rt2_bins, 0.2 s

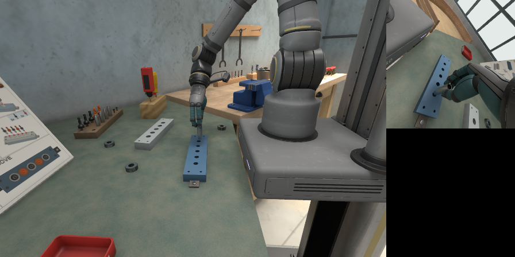R 302 -48 945, 0 0 -100, 26 97 0, 9, tips 12 28 105, 20 50 106, 5 49 105. Base. Camera 262 509 1167, 10 -91 -39, -100 -9 -4

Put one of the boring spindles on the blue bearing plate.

0 130 127 125 128 128 128 255 128 128 128 128 128 128 128 128 128 128 128 128
